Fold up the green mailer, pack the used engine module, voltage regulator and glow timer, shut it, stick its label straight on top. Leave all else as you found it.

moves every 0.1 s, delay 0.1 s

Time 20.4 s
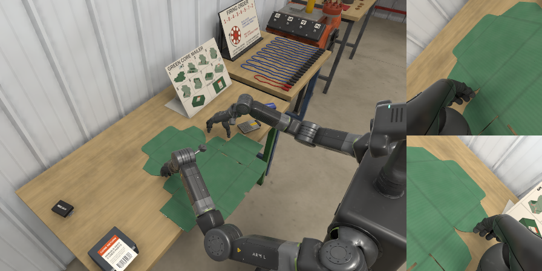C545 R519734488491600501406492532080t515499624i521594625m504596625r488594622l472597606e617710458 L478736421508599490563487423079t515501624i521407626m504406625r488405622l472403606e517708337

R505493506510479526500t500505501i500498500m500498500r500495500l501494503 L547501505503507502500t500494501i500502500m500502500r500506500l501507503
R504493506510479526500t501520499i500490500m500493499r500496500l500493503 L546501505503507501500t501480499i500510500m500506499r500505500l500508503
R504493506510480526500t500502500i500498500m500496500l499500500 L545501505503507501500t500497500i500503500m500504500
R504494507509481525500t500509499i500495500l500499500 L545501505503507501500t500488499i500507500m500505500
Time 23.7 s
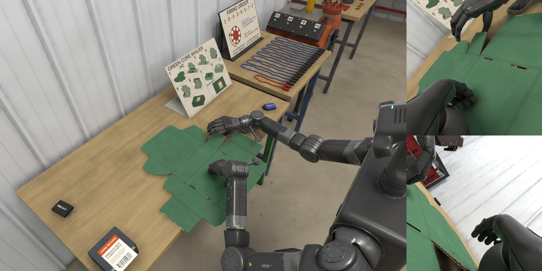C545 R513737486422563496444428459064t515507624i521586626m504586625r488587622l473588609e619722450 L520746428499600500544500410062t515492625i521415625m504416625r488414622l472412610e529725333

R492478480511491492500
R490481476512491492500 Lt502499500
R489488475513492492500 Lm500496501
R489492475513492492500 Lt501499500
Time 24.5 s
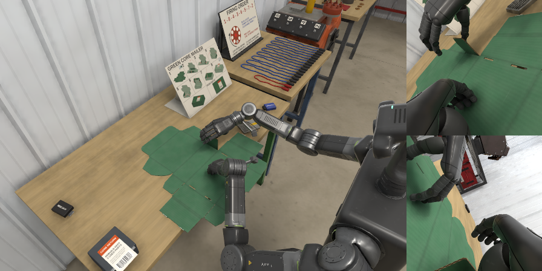C545 R504731467437578507445462426065t514506624i521586626m504586625r488587622l473588609e614715452 L520746428500600501544501410061t516492624i521415626m504415625r488414622l472412610e529725332

R483524474509496494500t501503500e487499493 Lm500496501
R485529479505498497500
R490522487t502503500 Lm499495501
Lt499500500i501499499
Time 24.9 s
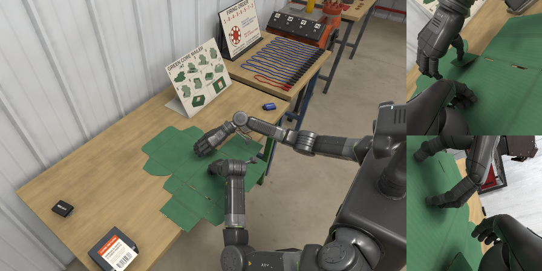C545 R499741458442580512446472420063t514508624i521586626m504586625r488587622l473588609e609716449 L520746428500600501544501410061t516491624i521415626m504415625r488414622l472412610e529726332

Rt502501500
Lt499500500
R501500501t502503500i500499500m500498500r500498500l500501500 Lt499501501i500499500m500494502r500499500l500499500
R504483505t501506500i500493500m500493500r500493500l500495500 L500503497t499507500i499493500m500488501r500493500l500494498
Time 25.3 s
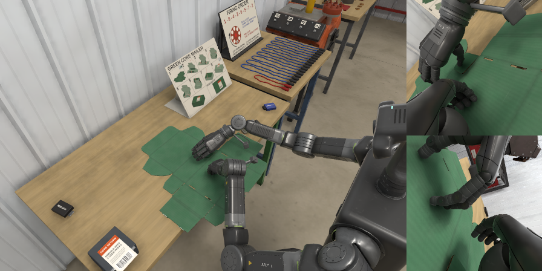C545 R498742458441580512446472420062t514509624i521586626m504586625r488587622l473588609e609716448 L520746428500600500544500410062t516492624i522414625m504415625r488414622l472412610e529725333

R509462510i500491500m500495500r500495500l500491500 L500494497t499512500i499490500m500483501r500491500l500492497
R516451512498504500500t500505500i500495500m500495500r500495500 L497487499499506500500i499493500m500483501
R525456509496508499500t500504500i500496500m500495500r500495500l500498499 L494482501500514500500t500504500i500498500m500492500
R533470504493512498500t501506500i500496500m500498500l500499500 L490486501500523500500t500499500m500504499
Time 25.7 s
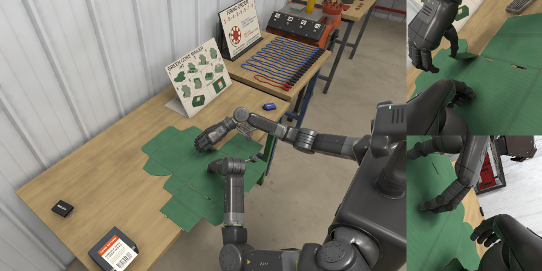C545 R504726462443581513442471424048t515515624i521578626m504579625r488579622l473580609e615713455 L519742428500600498536498407086t515503624i521405625m504398626r488405622l472406607e526723333

R537481500492515497500t500499500i500498500m500499500r500499500 L487492501500530500500m500507499
R537491498491516497500t500503500i500498500m500498500r500499500l500499500 L486497502501533499500m500506500
R537493498490517498500t500499500i500501500m500498500 L485498502501533499500
R538494497490517498500m500499500 L485499502501533500500
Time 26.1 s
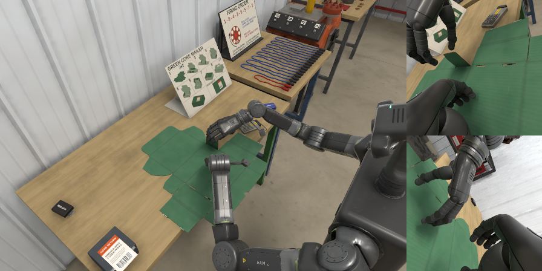C545 R520721463449585515425465443043t515518624i521575626m504576625r488577622l473579609e630718458 L513740429500600498492498400080t515501625i521406625m504405625r488405622l472406607e521716333

R539494495490517497500t500499500 L486499502501534500500
R541497488489516497500 L487500503501533500500
R543501480487516498500 L487500503501531500500
R540507468487513500500 L490502503501523500500
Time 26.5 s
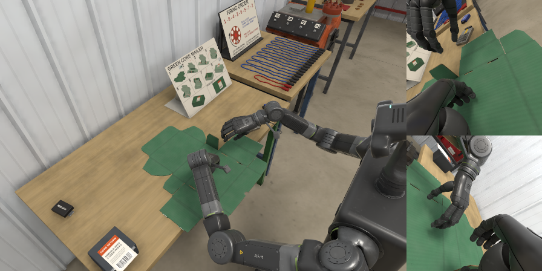C545 R537720459455588513414461468044t515517624i521576626m504576625r488577622l473579609e647722458 L507741431500600499448499415080t515501625i521406625m504405626r488405622l472406607e519707342

R534511459489508502500 L494503502501514500500
R529516453490504504500 L497505501
R525517451490503504500 L499504501
R524519450490502504500 L499505501500500501500
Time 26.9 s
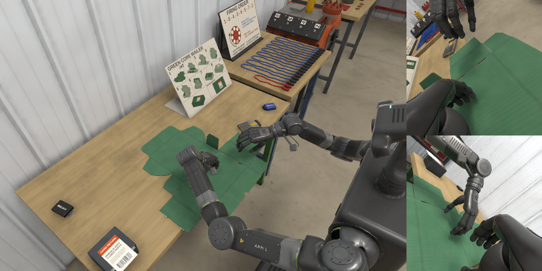C545 R550726441452588503413453483044t515517624i521576626m504576625r488577622l473579609e662731448 L506742432500600500438500422080t515501625i521406625m504405626r488405622l472406607e519704346

R523519452491502504500 L499506501
R517529460493501503500 L500510500
R509539469495501502500 L502514499
R497545485497500501500 L502517498
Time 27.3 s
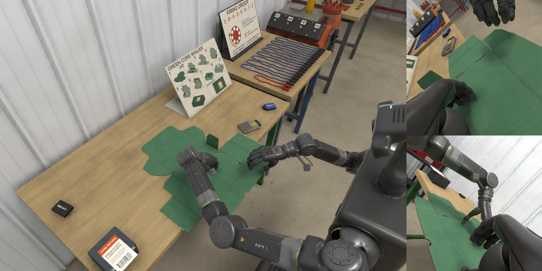C545 R557735425448585496415448490044t515517624i521576626m504576625r488577622l473579609e674738433 L505746432500600500438500422080t515501625i521406625m504406625r488405622l472406607e520705347

R487541499e499507486 L502520497
R480517511500500499500e483505501 L501521497
R477489515500500497500 Lm501497501
R475467518500500494500 Lm501496501
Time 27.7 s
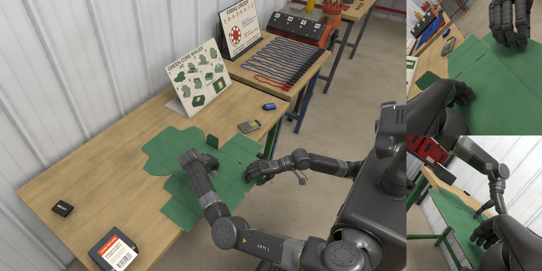C545 R551745425449586494415448491048t517514624i521576626m504576625r488577622l473579609e669740432 L506746433499600502438501422081t514503624i521406625m503409624r488405622l472406607e521705347

R474458520501500491500t497504500 Lt502496501m501495502
R467462524502500490500t495509500
R460476529502500490500t493512500 Lm502494502
R457495533501500491500t493512500 Lt502495501i500500501
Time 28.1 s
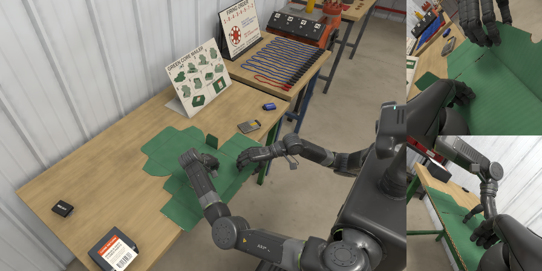C545 R542733432459591496410459490050t518512625i521576626m504576625r488577622l473579609e648735443 L506746433499600502438501422081t514503624i521406625m503408624r488405622l472405607e521705347

R459508533500500494500t494511499 L500521495i500500501m502493502
R473512522500500497500t494510499 Lt502494501
R487506511t494510499 Lm502493502
R496502504t495508499 Lm502492502
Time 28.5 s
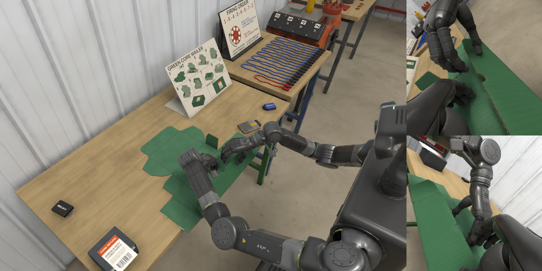C545 R529735442466594496406466490045t516516625i521576626m504576625r488577622l473579609e637731447 L506746433499600502438501422081t515502624i521405626m504407625r488405622l472405607e521706347

Rt494509498 Li500501500
R498500503t494508498i500501500m500501500r500501500l500501500 Lt502494501
R508488499501499501500t493501499i500507500m500507500r500507500l500507500 Lm502492501
R523472494501498502500t494494499i500511500m500511500r500511500l500511500 Lm501491501
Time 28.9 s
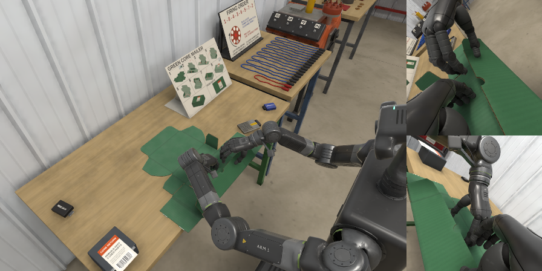C545 R530734442466594496406466490043t515519624i521577626m504577625r488577622l473580609e638731447 L506746433499600503438501422080t515502624i521405626m504407625r488405622l472405607e521706347

R536466495500499500500t496489500 Lt502494500i500501499
R543470501499502497500t498489500e523492512 Lt502493500
R547484508499506491500t500492500 Lm501491502
R549498513499509486500t503496500 Li499501500
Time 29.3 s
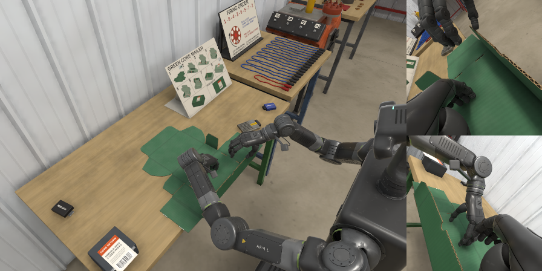C545 R547722442469595497405469493065t510507624i521587626m504587625r488588622l473590609e647728452 L505746433499600502438501422080t515501624i521406625m504406625r488405622l472405607e521706346

R551506517499510483500t505499500 Lt502494501i500500501
R553508518500510481500
R550511517500510482500 Li500499500
R546515517499510483500 Lm500491502
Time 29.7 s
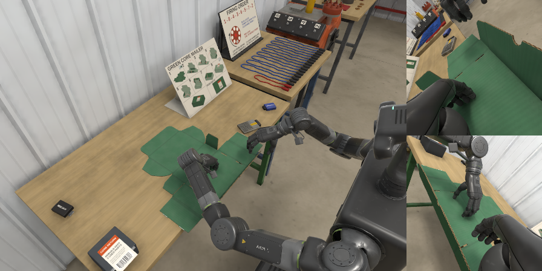C545 R569725449492600500401492507066t515506624i521587626m504587625r488588622l473590609e660722457 L505746433499600503438501422080t515501624i521406626m505406625r488405622l472405607e521706346

R530525514499507488500
R509532511500503493500 Lt502493502
R486523514500501498500
R471505519
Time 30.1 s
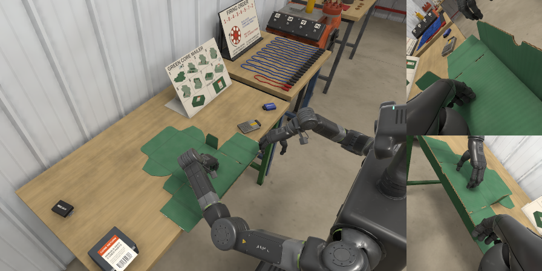C545 R575734454502600500401502513064t515506624i521587626m504583624r488588622l473590609e666721456 L506746433498600503438501422080t514501625i521405625m504406625r488405622l472405607e521706346

R461497516500500500500m500505501e460505503 Lm501490501
R456495505500499501500m500505501
R459493487500499500500m501504501 Lm501489501
R466492472500500498500m501502500
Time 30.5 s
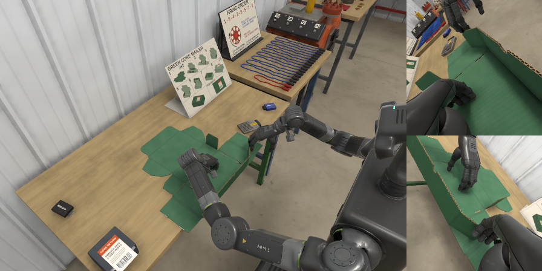C545 R560732456501600500401501513066t515506624i521586626m504588626r488588622l473590609e650723457 L506746433499600502438501422080t515501625i521405625m504407625r488405622l472405607e521706346

R476493463500500495500m501500500
R484497458499500493500m500499500 Lt502493500
R493504458499500492500 Lm500489501
R501511460499499493500i501502500 Lm500489501
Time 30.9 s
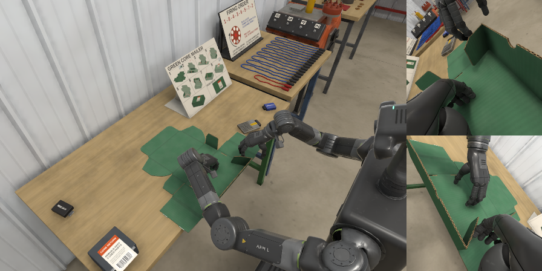C545 R554731440509600499401509514066t515506624i520587626m504588626r488588622l473590609e635724454 L505746433499600502438501422080t515500624i521405625m504406625r488405622l472405607e521706346

R504510473499499495500i501502499 Lm500489501
R502505489
R500502499499500499500 Lt502494501
Ri501499500
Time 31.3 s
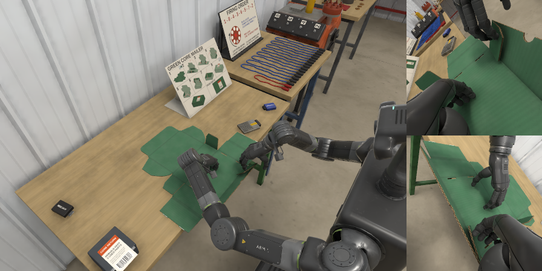C545 R555733432513599499402513513067t515506624i521589625m504588626r488588622l473590609e633726452 L505746432499600502438501422080t515500624i521405625m504405625r488405622l472405607e521706346

hold
hold
R498501502i500499501 Lm500490501
R498501503i499498501 Lt502495501
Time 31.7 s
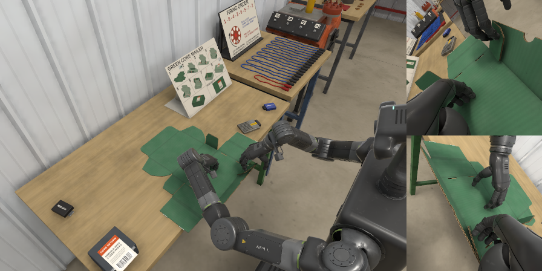C545 R555733432514599498402514513067t515507624i522588625m504588626r488588622l473590609e633726452 L505746432499600502438501422080t515500624i521405625m504405625r488405622l472405607e521706346

R498501503
hold
hold
R489491507500504501500t500502501i500501500m500499500r500499500 L496502493
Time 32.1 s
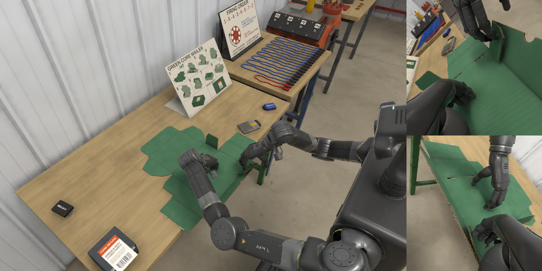C545 R555733433514599498402514514066t515507624i521587626m504588626r488588622l473590609e633726452 L505746432499600502438501422079t515500624i521405625m504405625r488405622l472405607e521706346

R478480514500508502500t500505501i500499500r500495500l500495500 L489482490498499498500t501494500i500504500m500498501r500503500l500503501
R473474515501510502500t501510500i500497500m500498499r500498500l500498500 L482463489501498498500t500496500i500506500m501507500r500505500l500505502
R476476510501508502500t500509499i500496500m500498499 L478453489504497500500t499497499i500506500m500509499r500505500l500505501
R481485503501505502500t500508499i500495500m500497500 L477464487509495500500i500505500m500510499r500505500
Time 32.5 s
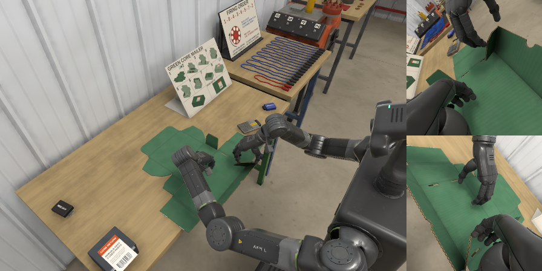C545 R544724439511599497404511526054t515516624i521584626m504586625r488585622l473584611e623721452 L498732428500600505440504420068t516493624i521412625m504408625r488410622l473412609e516702343

R485493498501502502500t500493500i500501500m500500501 L476477489514493499500t500492500i500506500m500501500
R487498494501500502500i500502500 L475488490516492498500t501475498i500514500m500505500l500499500
R489499494501499502500m500501500 L475490492517492498500t499500500i500501500m500501500r500501500
R490499493500499502500t500497500 L475491492517492498500t499509500i500495500m500503500
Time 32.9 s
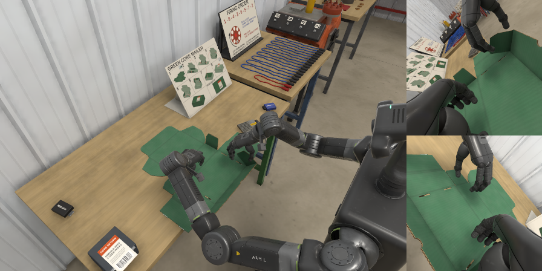C545 R539723437508600498404509526061t515509624i521585626m504586626r488585622l473584611e618720451 L488727426500597525449521417046t516478624i521421625m504412625r488413622l472411609e514705334

R490499493500499502500 L475490492517492499500
R489499493500499502500l499504499 L475490492516491499500i500497500
R489500494501499502500 L476490492517491499500e501511484
R490500494501499502500l499504499 L476491492517492499500e502511486
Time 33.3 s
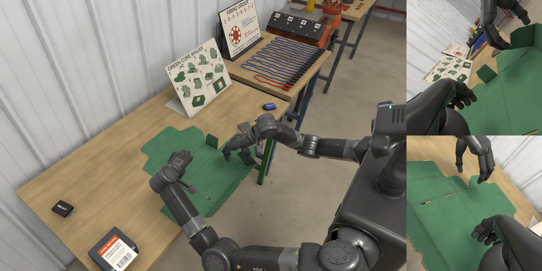C545 R534723434506600499403506524062t515508624i521585626m504586625r488585622l473586610e615719449 L476722423497587550461544420064t515493624i521414625m504413625r488413622l472411609e514710326

R490500494 L476492492517492499500
R490499493500499502500l499503499 L476491493517492498500
R489499494500499502500 L476491493517491498500
R489501495500499502500 L476493493517491499500
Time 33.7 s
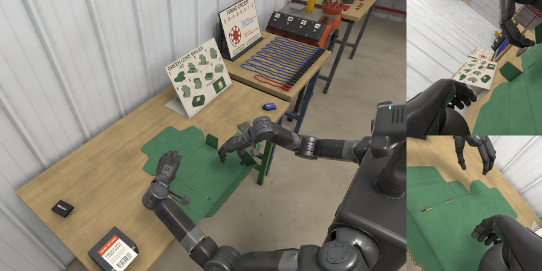C545 R529723432504600499403504523062t515508624i521585626m504586625r488585622l472587610e612719448 L466718420492572568471564429064t515493624i521414625m504413625r488413622l472411609e516715323

R489505495 L477497493516492499500
R489519497501499501500 L480510493513493499500
R489534500 L484525493510495499500
R492545503500500501500 L489537494506497500500
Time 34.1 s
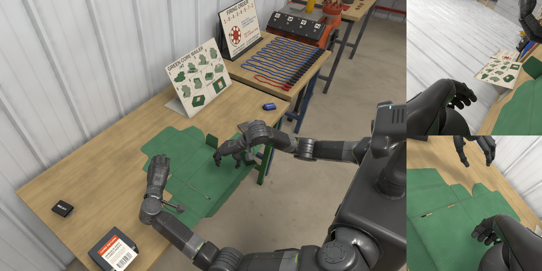C545 R524733431503600500402503522062t515508624i521585626m504586625r488585622l472587610e612721445 L457724418486560579478576439064t515493624i521414625m504413625r488413622l472411609e520719324

R494546505 L495539496
R498540504 L501537499
R500528501501500501500 L504529503
R502515499503500505500 L504516503
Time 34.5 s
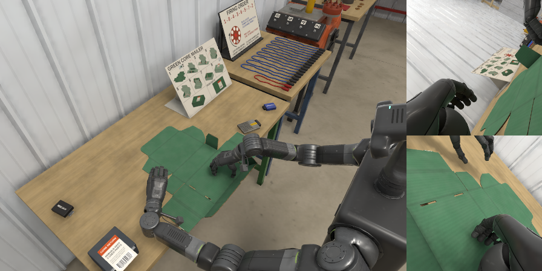C545 R522746432501600500403501522061t515508624i521584625m504585625r488585622l472587610e617727442 L457737418485559580478577440064t515493624i521414625m504413625r488413622l472411609e521720328

R504510498506500507500 L502505501499500500500
R504510498507500508500
R504510498508500508500i501502500
R504510499508500509500 L500500501
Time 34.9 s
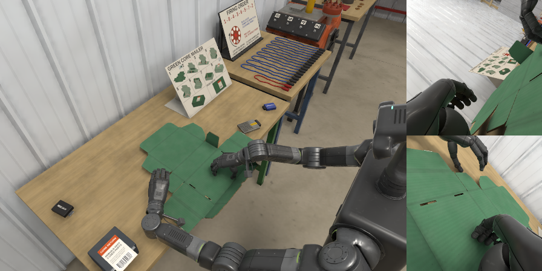C545 R522746431489599509403487522061t515508624i521584625m504585625r488585622l472587610e622730442 L457739418486559579478576439064t515493624i521414625m504413625r488413622l472411609e521719328

R504511499508500508500i501503500
R503511500505500505500
Ri501503500
Rt500500501
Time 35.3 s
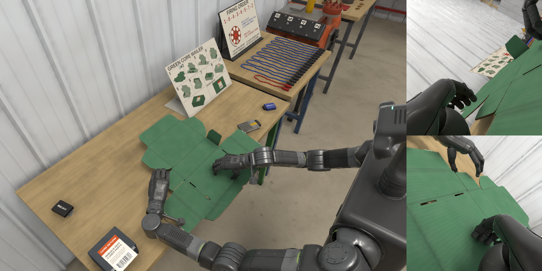C545 R523745431480597516405477520062t515508624i521585625m504585625r488585622l472587610e626732441 L457738418485559579477576439064t515493624i521414625m504413625r488413622l472411609e521719328

Ri501503500
hold
Ri500503500m500501501
L499500501
hold
